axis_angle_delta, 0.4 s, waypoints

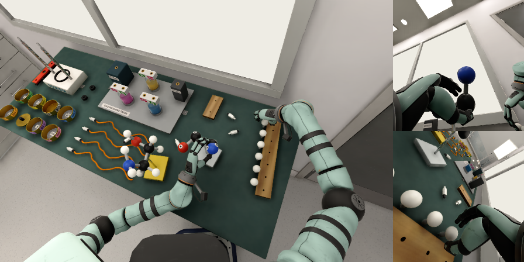R 583 -349 59, 21 -12 -97, 52 85 0, 41, tips 12 13 104, 18 66 105, 4 66 105. L 449 -117 145, 67 -71 -23, -49 -19 -85, 44, tips 13 -11 104, 17 -68 105, 4 -68 106. Base. Camera 148 -155 850, 46 10 -88, -2 -99 -13

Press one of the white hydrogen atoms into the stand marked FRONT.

right position: 0.2 -0.1 -0.5; rotation: -0.57 -0.64 -0.51 0.1; gripper: 2.9; thumb: 0.0 0.5 0.0; index: 0.0 -0.8 0.0; middle: 0.0 -0.7 0.0
left position: 0.3 -0.4 -0.2; rotation: 0.13 0.14 0.98 0.5; gripper: 2.1; thumb: 0.0 -0.5 0.0; index: 0.0 0.8 0.0; middle: 0.0 1.0 0.0
base: 0.0 0.0 0.0
